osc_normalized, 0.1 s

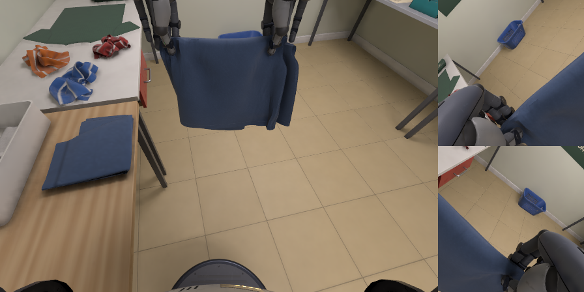R 511 -106 1202, 0 0 -100, 99 14 0, 3, tips 17 44 121, 20 62 125, 4 62 125, -12 57 122, -27 58 109. L 510 96 1203, 0 1 -100, -99 13 0, 3, tips 20 -44 122, 22 -64 126, 4 -62 125, -12 -56 122, -27 -59 109. Base. Head 0 53. Camera 125 -1 1390, 61 0 -80, 0 -100 0

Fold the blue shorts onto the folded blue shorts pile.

[0.000, 0.000, 0.000, 0.000, 0.000, 0.000, 1.00, 0.000, 0.000, 0.000, 0.000, 0.000, 0.000, 0.000, 0.000, 0.000, 0.000, 0.000, 0.000, 0.000, 0.000, 0.000, 0.000, 0.004, 0.001, 0.000, 0.000, 0.000, 1.00, 0.000, 0.000, 0.000, 0.000, 0.000, 0.000, 0.000, 0.000, 0.000, 0.000, 0.000, 0.000, 0.000, 0.000, 0.000, 0.002, 0.000, -0.005, 0.000, 0.000]
